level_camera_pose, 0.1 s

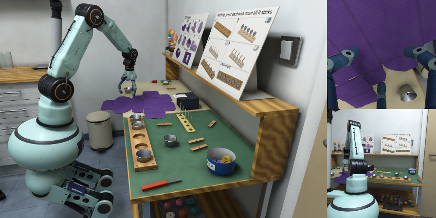R -231 432 1379, -9 99 8, -66 -12 74, 87, tips 0 -51 147, 44 25 147, -45 26 146. Base. Camera 503, 0 38 93, 100 1 0
R442608595491599508434488574087t500500500i500500500m500500500 B500500500

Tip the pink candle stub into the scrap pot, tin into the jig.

R439608610490599511434485574088
